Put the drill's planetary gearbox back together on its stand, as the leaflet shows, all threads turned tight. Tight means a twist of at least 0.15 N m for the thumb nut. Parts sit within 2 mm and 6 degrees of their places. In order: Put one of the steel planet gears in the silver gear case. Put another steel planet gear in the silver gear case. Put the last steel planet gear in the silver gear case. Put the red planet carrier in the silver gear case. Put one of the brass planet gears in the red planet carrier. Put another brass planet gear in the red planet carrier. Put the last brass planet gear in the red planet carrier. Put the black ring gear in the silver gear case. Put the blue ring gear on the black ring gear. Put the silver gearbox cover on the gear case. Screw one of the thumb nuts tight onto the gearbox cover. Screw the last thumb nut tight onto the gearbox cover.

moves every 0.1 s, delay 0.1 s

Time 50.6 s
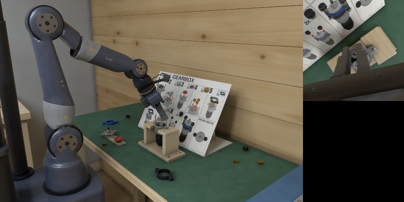C516 R512590498548587515530500405013e421499451

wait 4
R501500500
hold
hold
R500500500
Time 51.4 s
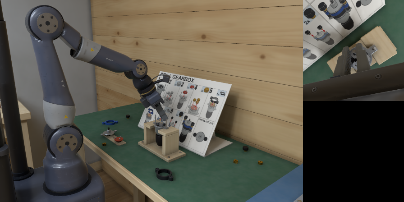C516 R512591498547587515530500405013e421499451

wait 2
R500501500
R501502500
R501504499
R500504499
R500505500
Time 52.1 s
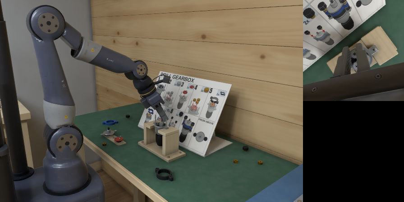C516 R513592498547587515530500405013e422499452

R500505500
R500505500
R500504500501500500500
hold
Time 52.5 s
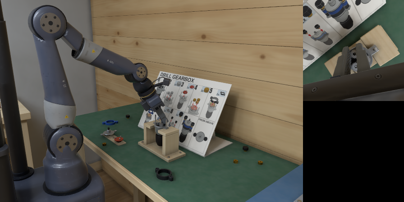C516 R513594498547587515530500405013e423499452

hold
R500501500500500500510
R500501500500500500505
R500500500
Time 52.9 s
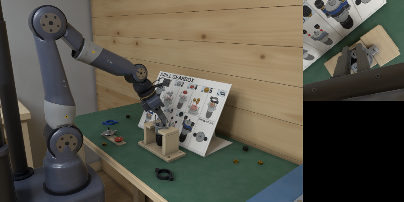C516 R513594498548586515530500405021e423499452

hold
hold
hold
R500496499
R500491499
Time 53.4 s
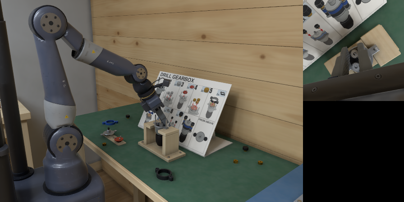C516 R512594498548587515530500405018e423499452

R499484500
R498478501
R491477503500501500500
R482480505500502500535
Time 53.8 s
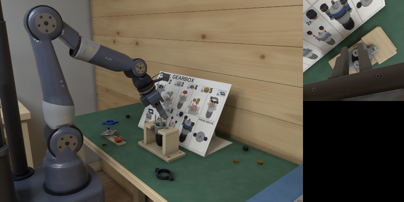C516 R512586498548586515530500405018e418499449

R470487509
R460495512500501500500
R455502513
R454507513
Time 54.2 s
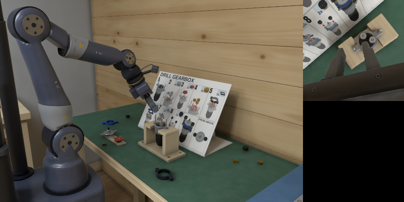C516 R497582503549586514527500404043e411501439

R455512514
R454517514500499501500
R458523513
R462528512
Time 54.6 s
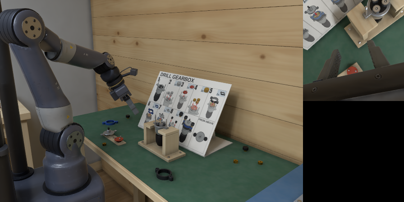C516 R478588509549586514528500404053e415502432

R468534510500501501500
R475538507500502501500
R483536504500503501500
R490532502500504501500
